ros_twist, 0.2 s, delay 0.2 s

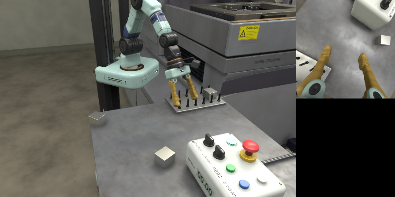R 389 -156 121, 43 -22 -87, -45 -89 0, 76. Camera 602 -849 520, -41 77 -49, 88 47 -1

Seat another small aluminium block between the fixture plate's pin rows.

twist: {linear: {x: -0.027, y: -0.227, z: 0.000}, angular: {x: 0.06, y: 0.05, z: 0.17}}
gripper: {position: 0.076}
